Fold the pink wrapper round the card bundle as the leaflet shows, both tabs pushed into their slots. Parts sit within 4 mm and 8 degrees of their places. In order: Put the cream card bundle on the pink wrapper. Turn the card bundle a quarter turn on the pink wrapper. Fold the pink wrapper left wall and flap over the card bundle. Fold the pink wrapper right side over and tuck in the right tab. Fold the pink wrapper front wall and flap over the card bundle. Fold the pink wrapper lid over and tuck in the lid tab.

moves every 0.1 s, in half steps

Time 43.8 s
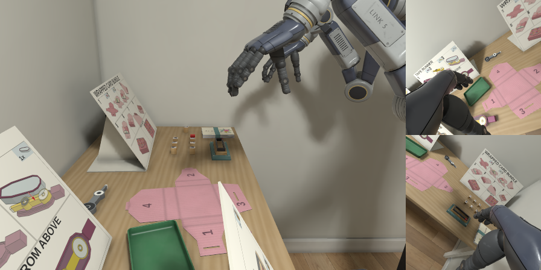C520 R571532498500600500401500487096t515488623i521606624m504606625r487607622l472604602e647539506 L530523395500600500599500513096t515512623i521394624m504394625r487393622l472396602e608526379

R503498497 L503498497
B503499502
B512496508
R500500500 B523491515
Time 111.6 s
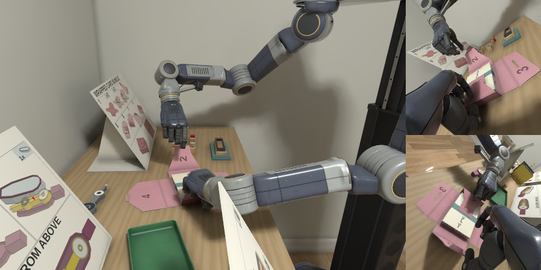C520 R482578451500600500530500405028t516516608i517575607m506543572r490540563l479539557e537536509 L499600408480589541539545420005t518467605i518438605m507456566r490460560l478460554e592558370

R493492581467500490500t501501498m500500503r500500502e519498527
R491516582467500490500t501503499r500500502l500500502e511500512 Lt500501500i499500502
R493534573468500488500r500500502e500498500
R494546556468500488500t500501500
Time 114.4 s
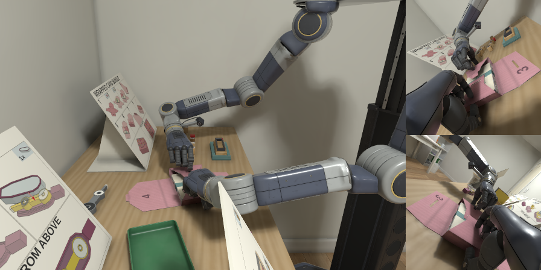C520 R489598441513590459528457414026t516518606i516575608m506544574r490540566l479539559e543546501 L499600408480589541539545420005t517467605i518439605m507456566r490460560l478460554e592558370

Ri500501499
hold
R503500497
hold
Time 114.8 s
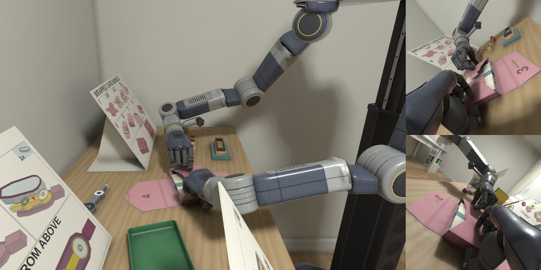C520 R489598441513590459528457414026t516518606i516575607m506544574r490540566l479539559e543546501 L499600408480589541539545420005t517467605i518439605m507456566r490460560l478460554e592558370

Ri500500501
hold
hold
L503504503
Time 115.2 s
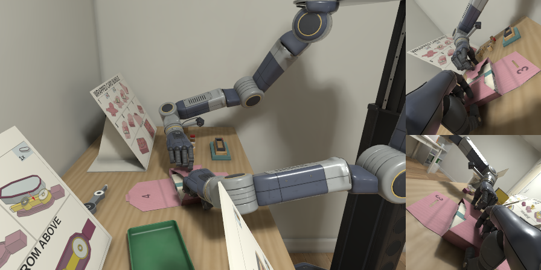C520 R489598441513590459528457414026t516518606i516575608m506544574r490540566l479539559e543546501 L499600408480589541539545420005t517467605i518439605m507456566r490460560l478460554e592558370

R503498497502500501500 L500504506503500503500
R502498494504500501500 L498502509507500504500t500503501i499497502
R502500494506500502500 L498502509502500501500t500504501i499496502
R502500494506500502500 L498500509494500498500t500505501i499494501
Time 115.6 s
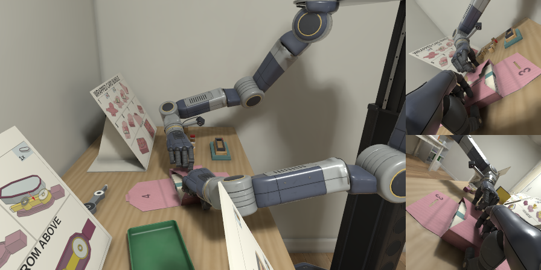C520 R489598440512592462528460413026t516518606i516575608m506544574r490540566l479539559e543546501 L499600410479588542538547421009t517470605i518436606m507456566r490460560l478460554e592558370

R503498497 L501496508t500507502i499493501
L501494508t499506500i499494500m500500501
L500490506t499509500i499493501m500500504r500500502l501500502
L499488504502500501500t499504500i499497501m500500506r500499504
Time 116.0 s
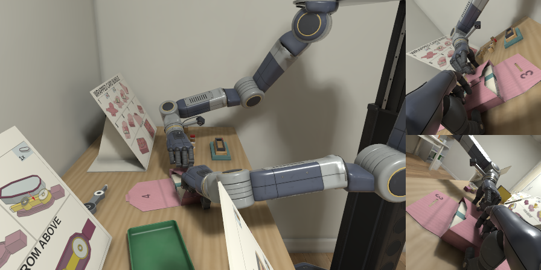C520 R489598440512592463528461412026t516518606i516575608m506544574r490540566l479539559e543546501 L498598412480589541539546420022t516479606i517428607m507456569r490460561l479460555e592558371

L500492506504500501500t500501500i500499501m500500505
L502496504506500502500m500500504r500499503l500500502
L502496501505500504500r500500502
L502496501506500502500t500499500l500500502
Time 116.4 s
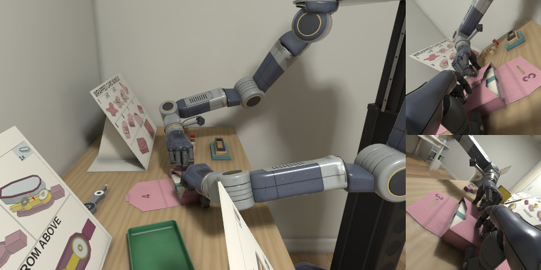C520 R489598440512592463528461412026t516518606i516575608m506544574r490540566l479539559e543546501 L498598412478587544538549422022t516479606i517428607m507456574r490459565l479460558e592558371

L500498503
Lr500500501l500500501
L502498504l500500501
R504500498503500500500
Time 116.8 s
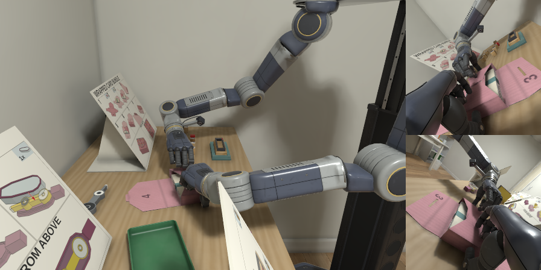C520 R489598440512592463528461412026t516518606i516575608m506544574r490540566l479539559e543546501 L498598413478586545538550422022t516479606i517428607m507456574r490460566l478460559e591557371

Ri500499500
hold
Lt501499500
hold
R501496498 L503496500
R499484502 L507484498500498500500
